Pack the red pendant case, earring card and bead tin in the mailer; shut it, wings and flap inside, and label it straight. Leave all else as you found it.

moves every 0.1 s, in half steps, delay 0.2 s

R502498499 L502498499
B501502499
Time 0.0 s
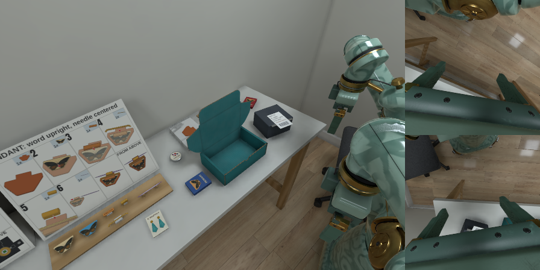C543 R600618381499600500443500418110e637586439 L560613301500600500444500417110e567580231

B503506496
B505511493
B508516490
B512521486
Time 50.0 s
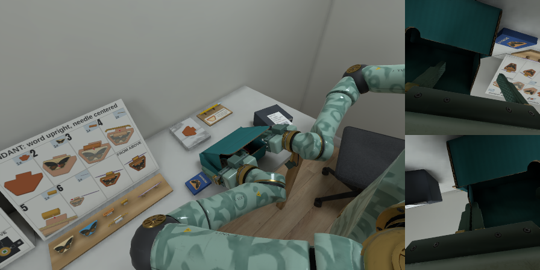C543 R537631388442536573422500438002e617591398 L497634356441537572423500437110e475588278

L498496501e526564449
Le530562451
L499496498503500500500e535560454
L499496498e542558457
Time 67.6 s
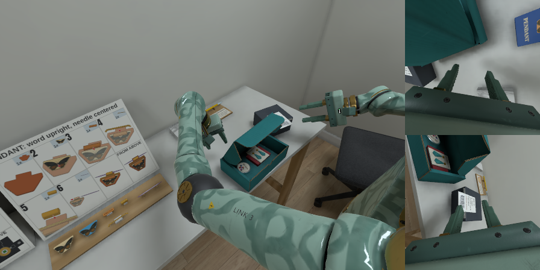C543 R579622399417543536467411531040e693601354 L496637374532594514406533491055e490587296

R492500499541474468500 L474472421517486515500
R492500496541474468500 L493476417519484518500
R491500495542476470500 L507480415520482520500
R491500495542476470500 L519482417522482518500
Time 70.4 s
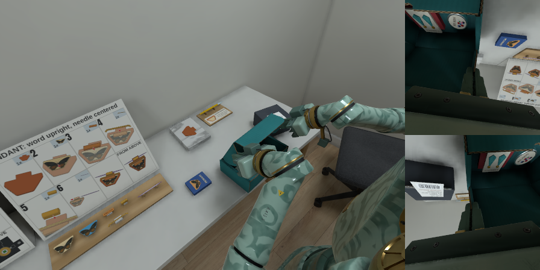C543 R553624388440561553439509421002e653615371 L512626351454561564415491448002e503616259

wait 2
R500502500500500503500 L499498498503498498500
R496502498498512507500 L498500501509488495500
R488504494496524511500 L495502504512478493500
R479506493495530514500 L491504507517474492500e526514507
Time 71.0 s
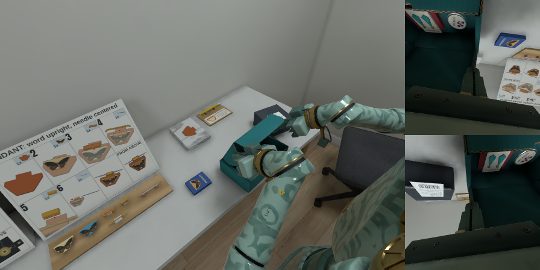C543 R552624388441560553438508422002e653615371 L512626351452561563416491446002e503616259

R475506494496530518500 L486504508518474491500e517508505
R471508495500526520500 L481506508520480497500e503502495
R471512495505522519500 L477510506521488501500
R471516495512514519500 L471514502523494507500
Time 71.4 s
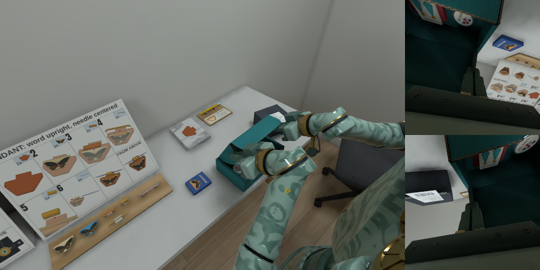C543 R548625387447555564422499437002e645621361 L510627353442555560428500431002e509619261

R473518495516506518500e494500502 L470516501523500513500
R478520497521500517500 L473518498521506517500
R480522498522496516500 L476520498519510521500
R486522498523496513500 L481522495519510521500
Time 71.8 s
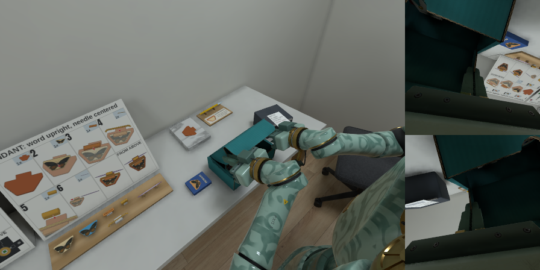C543 R542629386446540574418494443002e641623357 L504630353436540566430505429002e505618257

R490522497524494511500 L486522495518510519500e478484482
R498520497523494510500 L495522494516508520500e487490490
R503520498520494510500 L501520494514506517500
R505516496517496509500 L503518495511504514500
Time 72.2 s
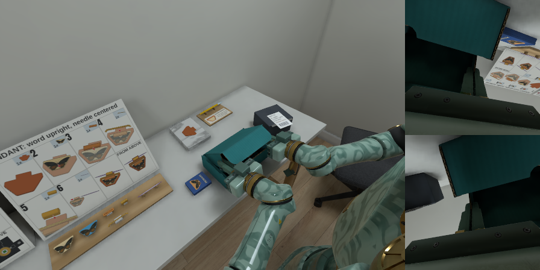C543 R539633386441520578420498440002e642622359 L499634353436520574425502434002e499614252

R503512498511498507500 L502514496509502508500
R502508499504500505500
R500502500
R498494501491498495500 L500496500491500492500
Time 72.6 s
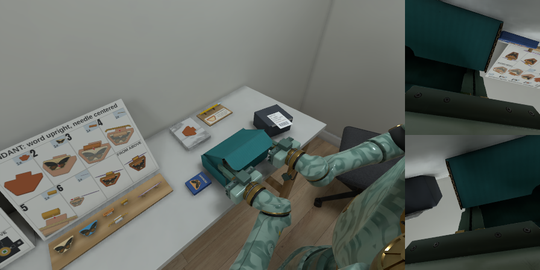C543 R540636385438506578422500438002e643622359 L500637352436507577423500436001e500614251

R498488501484498490500 L498488501486502488500
R498490501488498491500 L500492500490502490500
L500498500
hold
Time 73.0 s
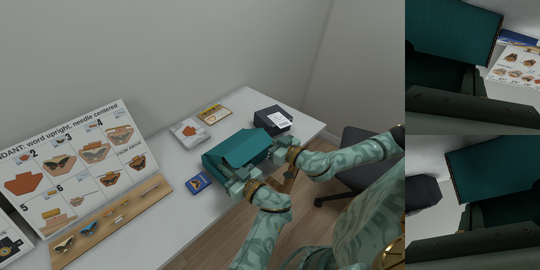C543 R539634385439515578422500438002e643622359 L499636352437515576423499436002e499614251

hold
hold
hold
R498498501
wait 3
L502500499500502497540
L502500499500502497540
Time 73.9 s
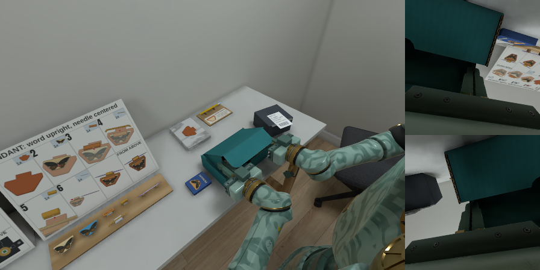C543 R539634386439515577422501438002e643622360 L499636352437515576423499436001e499613251

L500498500499500498540
L500498500500500500540
L501498502500500500540
L500500500500500500528
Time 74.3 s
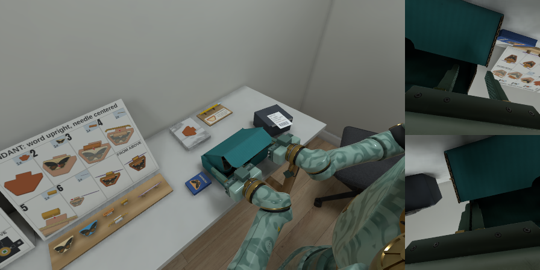C543 R539634386438516577422500437002e643622360 L499636352437516576423500436059e499613250

hold
hold
L510496487
L528492465
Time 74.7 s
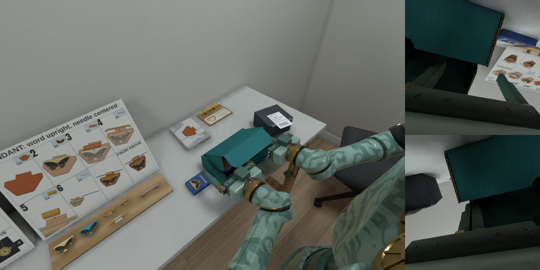C543 R539634386438516577422500437002e643622360 L499636352437516576423500436110e499613250

L517492441e495492455
L480494426e473470437
L439496426499502498500e450444427
L411496435496506495500e435420427
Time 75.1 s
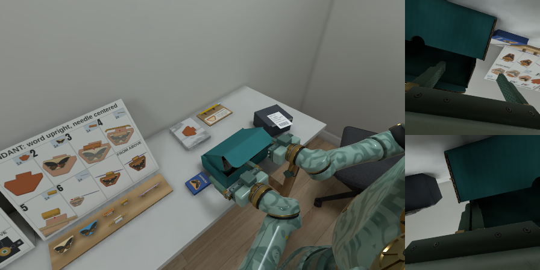C543 R539634386438515577422500437002e643622360 L503635345437516576423500436110e499613245

L410488476487516487500
L429476535476530476500
L450466579467538467500
L468462599466542466500
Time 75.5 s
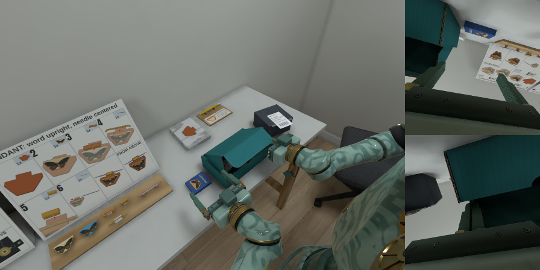C543 R539634386438516577422500437002e643622360 L487633333443523579419501441110e486598231

L482466598467542467500
L494472586470538468500
L506478576470536468500
L519490564471532472500e473410595
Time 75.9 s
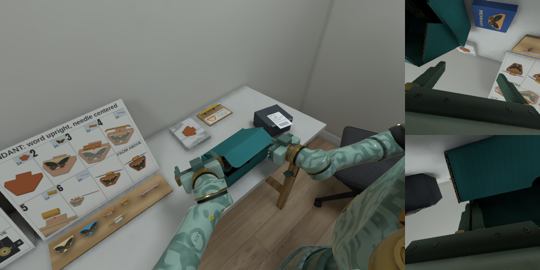C543 R539634386438516577422500438002e643622360 L478627352474553581408512463110e473580241

L526498553473530475500e487424594
L534508550473528475500e502464587
L554516549469532471500e516510592
L574522549467536467500
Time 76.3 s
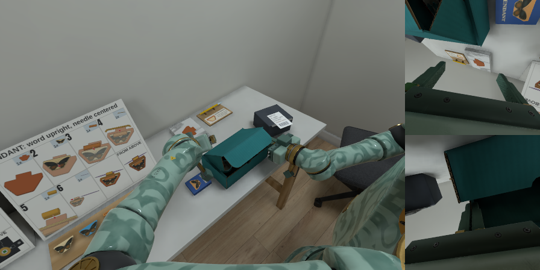C543 R539634386438516577422500437002e643622360 L481625366506570571406527481110e468563260

L584524549467540465500
L581524546468538466500
L568518535473528473500
L546510523482518481500
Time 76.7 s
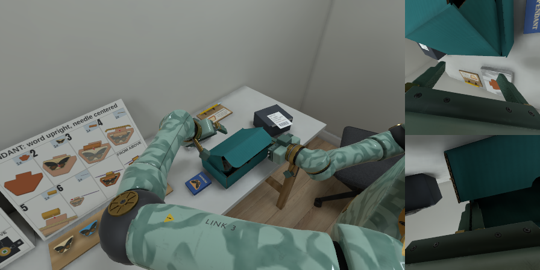C543 R539634386438516577422500438002e643622360 L494629377540578548412547496110e474568282

L523504510491510492500
hold
L499500498500500500500
hold
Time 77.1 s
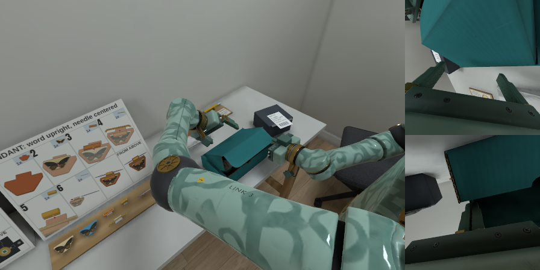C543 R539634386438516577422500437002e643622360 L505632383558576530420560502110e484572298

hold
L504516492500498500500
L506532485
L506536488
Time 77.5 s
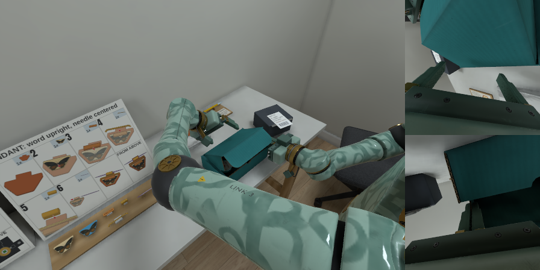C543 R539634386438516577422500437002e643622360 L505632382558576530420560502110e484572298

L502530493
L502518499
hold
hold
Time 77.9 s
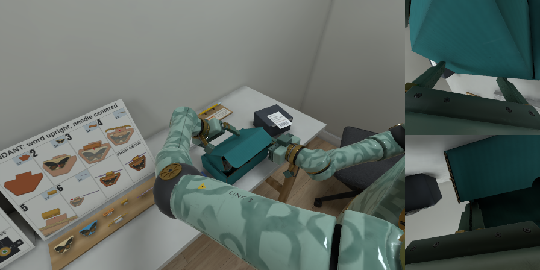C543 R539634386438516577422500437002e643622360 L506639380558576530420561502110e484576296

hold
R500498500500500500520
hold
hold
hold
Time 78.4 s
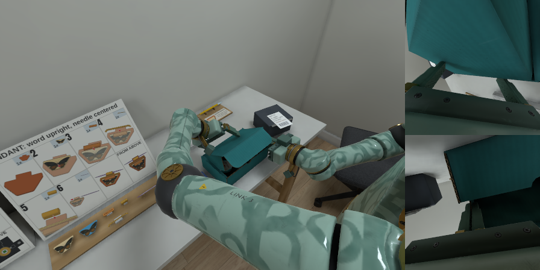C543 R539634386438515577422500437011e643622360 L506639380558575530421561502110e484576296

Re492490522
R500500497e479474552
Re470462569
Re463458570
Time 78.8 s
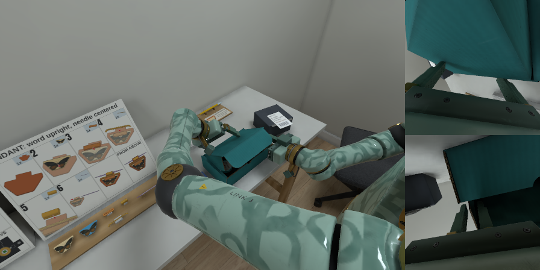C543 R539634386438515577422500437022e643621362 L506639380558576530420561502110e484576296

Re459456565
Re456452557
R500500500e452450553
Re450448547
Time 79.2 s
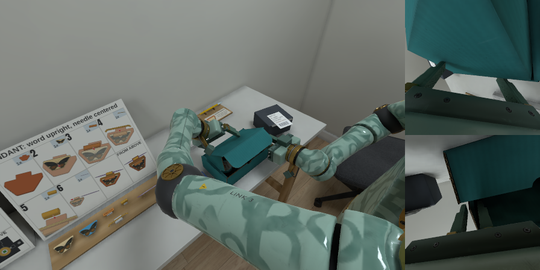C543 R539634386438515577422500437022e636613376 L506640380558576530420561502110e484576296

Re447448539
R500500497e445448533
R512496486e465470517
R527492466e497500500
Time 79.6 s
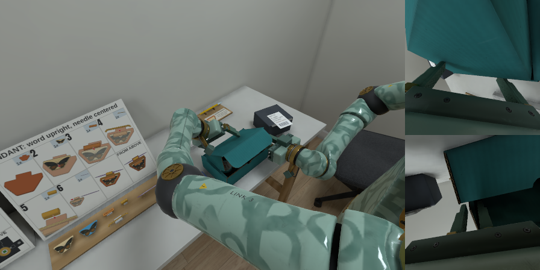C543 R539634386438515577422500437022e626602386 L506640380558576530420561502110e485576296

R535490454e517520486
R539490452e522528483
R541492458491498495500e528518493
R544496463477494487500e536502507
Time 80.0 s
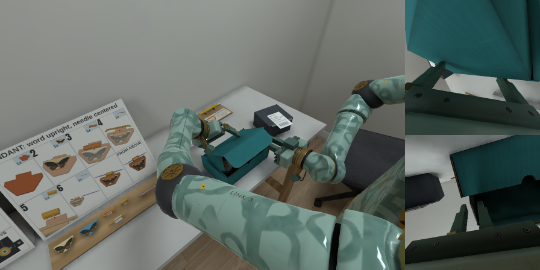C543 R544633380438516577422500437022e623600387 L506640380558576530420561502110e485576296

R536498464466492483500e531488514
R521500466462490481500e518482516
R504500466461490480500e505480516
R494500469460490478500e497480515
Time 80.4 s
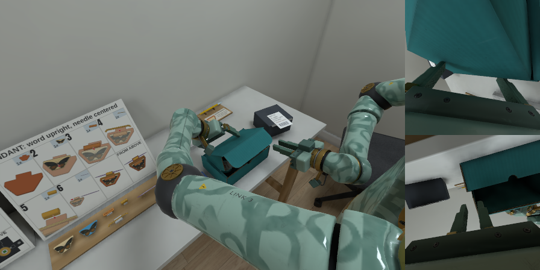C543 R552632371437531571424496435022e630601388 L506640380558576530420560502110e484576296

R490498467458490479500e497484512
R491498466458490479500e496484511
R490496467460490478500e491476515
R488496469460490478500e485470517
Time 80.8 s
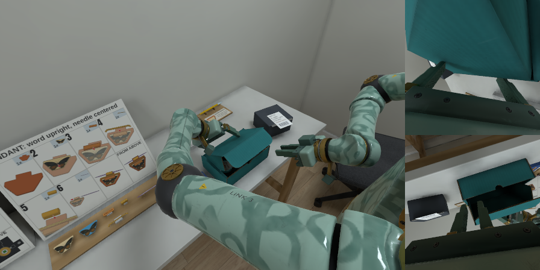C543 R552632364440560553428488432022e630597391 L506640380558576530420561502110e484576296

R488496469460490478500e484468518
R485496471458492479500e481468518
R479496473458492479500
R475494474460490478500
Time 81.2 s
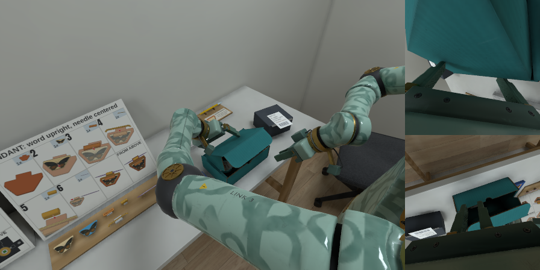C543 R549632358448581528430478432022e628591394 L506640380558576530420561502110e485576296

R470494475460490478500
R467494477458490479500
R464492480458490479500
R462492481460490481500
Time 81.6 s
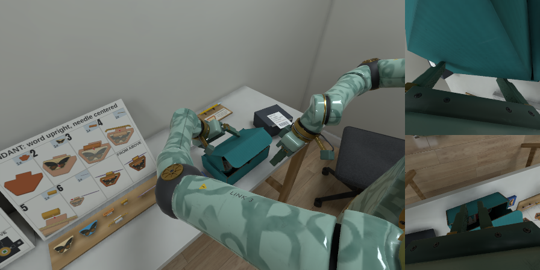C543 R544631352461592499430469435022e622586397 L506639380558576530420561502110e484576296

R466490483465492484500
R476492486472494487500
R485494491483496491500
hold
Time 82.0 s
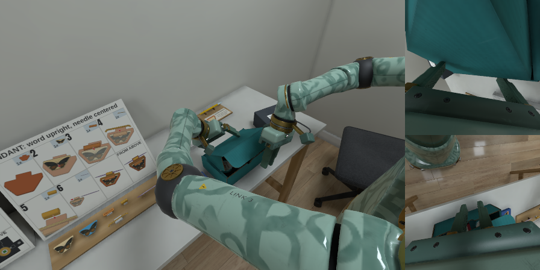C543 R536629348475592469430461441022e615584396 L506640380558576530420561502110e484576296

hold
hold
R502500499
hold
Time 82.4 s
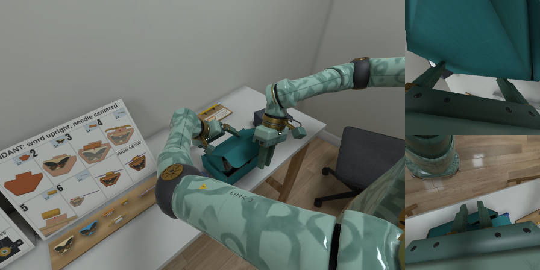C543 R534629347479590462429459443022e613583395 L506639380558576530420561502110e484576296

R503502498
hold
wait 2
R487496515499500498500
R474492528499502498500
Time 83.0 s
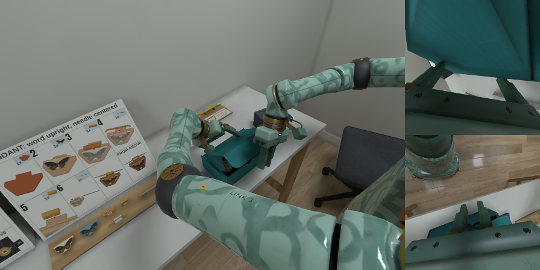C543 R535629347479590462429459443022e613584395 L506640380558576530420561502110e484576296

R474496528501502502500
R482506519504502505500
R487516515508506507500
R488522514512508509500
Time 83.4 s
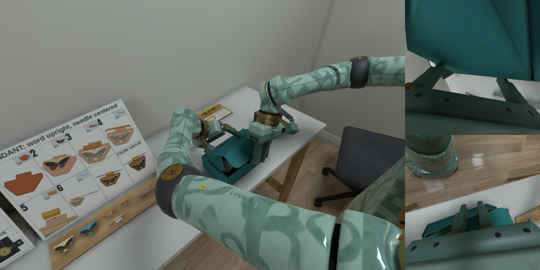C543 R531628351479590462428459443022e611582394 L506640380558576530420561502110e484576296

R487526515514508512500
R486528518515508513500
R486524521515510513500
R484518522515510513500
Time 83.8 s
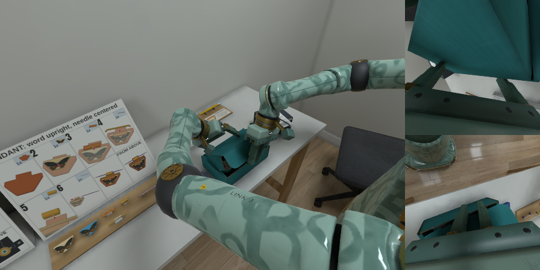C543 R528633355472591470428459444022e612585393 L506639380558576530421561502110e484576296

R489508524517510512500
R493496523517508512500
R495494519
R494496515502502503500
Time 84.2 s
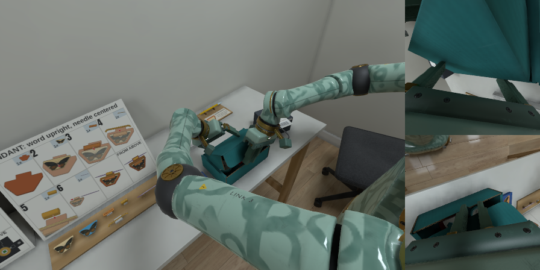C543 R525637359462591483428459444022e614588393 L506639380558575530421561501110e484576296

R493498511501502502500
hold
hold
R500496500
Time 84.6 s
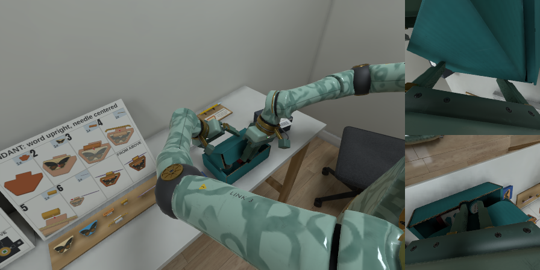C543 R524637362459590487428459443022e614588393 L505639380559575530421561501110e484576296

L502504496
L502508496498500504500
L499510496496500508500
L499512496495502509500
L500512497493502511500
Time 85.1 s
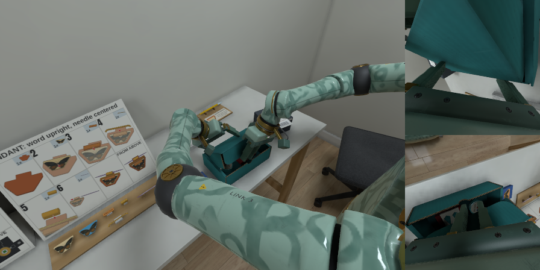C543 R523637362459590488428459443022e614588393 L505640380558576530420560500110e484576296

L501516494491502512500
L499518493491502512500
L499520493491504515500
L501522492491504515500
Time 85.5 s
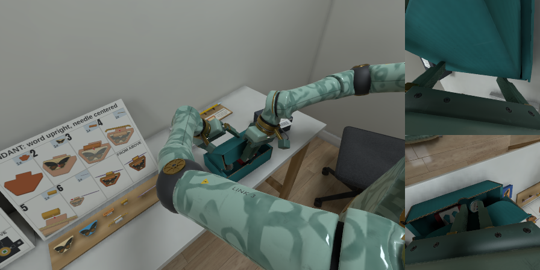C543 R524637362458590488428459444022e614588393 L505641380553580527417556497110e485575298

L501522492
hold
L502520493497506510500
hold
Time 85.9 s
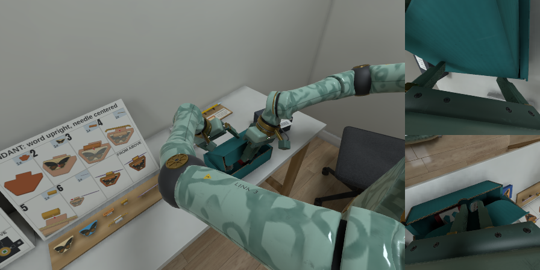C543 R524637362458590488428459444022e615588393 L504641380551583524416553494110e486574300

hold
R500496503504502502500
R498494501509506505500
R499492498512510509500
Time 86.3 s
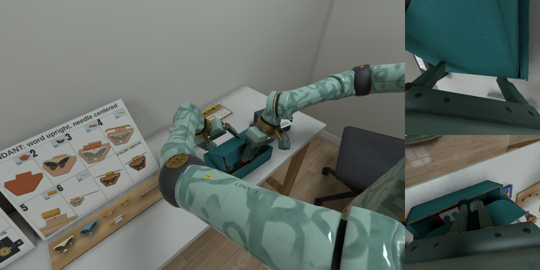C543 R524637362458590488428459445022e615588393 L504641380551583524416553494110e486574300

R499492496513512510500
R500496497513512507500
R500498497512510506500
R500498500507506505500
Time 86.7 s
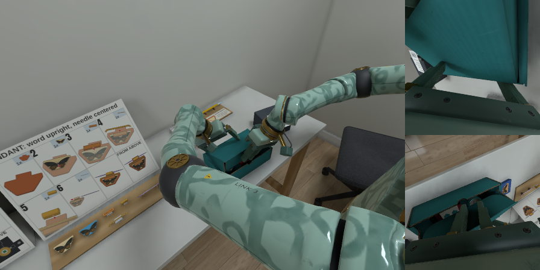C543 R524636361452587500426459447022e615590392 L505643379549584522414552495110e486574300

hold
L499504498
hold
hold
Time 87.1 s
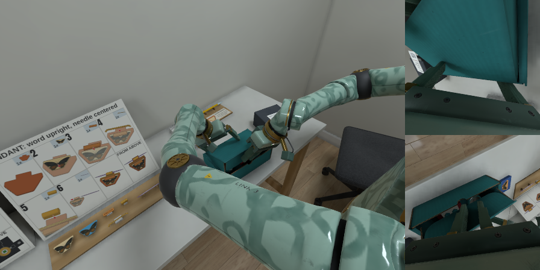C543 R524635361449586505425459448022e615591391 L505643379549584522414551496110e486574300

R500500500 L499508498497500505500
L498510497495500509500
R502500499 L498514497493502511500
R503500498 L498514497491500512500
R505500493 L496516495491498512500
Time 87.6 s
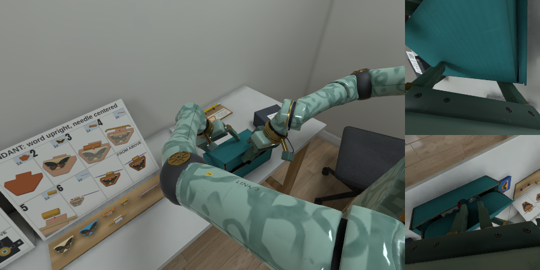C543 R524635360449586505425459448022e615591391 L504643379547586520413549495110e486573301

R507500492 L496516495491498512500e507488512
R512498486 L496516495491500512500
R518494484 L496516495491500512500
R536482484498502501500 L498514497491498512500
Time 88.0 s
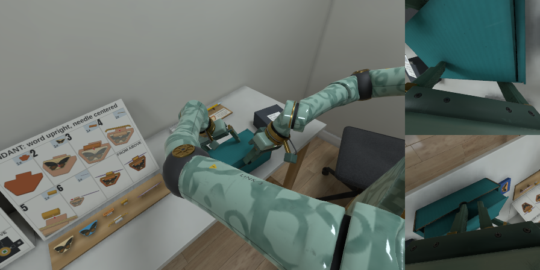C543 R525635359449586505425459448022e616592391 L504645379542589516410543493110e488571303

R556470494497506505500 L498512497493498511500
R574472520487520515500 L499510498
R583484547477536528500 L499510498
R587492562472544535500 L499510498
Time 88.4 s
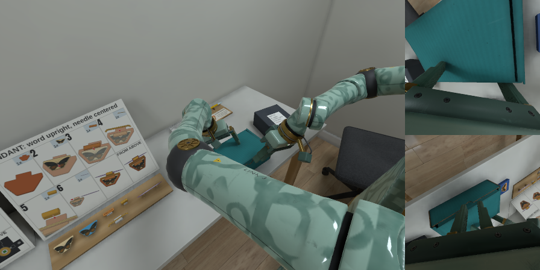C543 R534631357446584505425455452022e621591393 L504646378536592512408538492110e489570305

R586496567470546536500
R584496569470546536500
R584496571471546538500e652464464
R587494572472548539500e638452458
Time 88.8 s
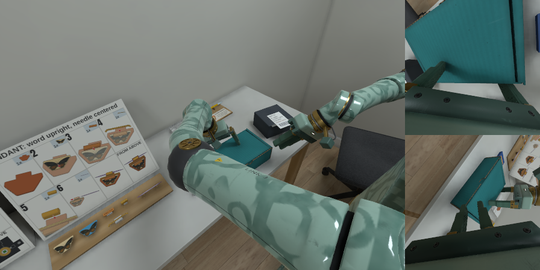C543 R553629370429570509430430487022e654593392 L504647378536592511408537491110e490571305

R585494570473546537500
R569496555478536530500
R552498541483526524500e558478460
R542498534486522518500e549502449
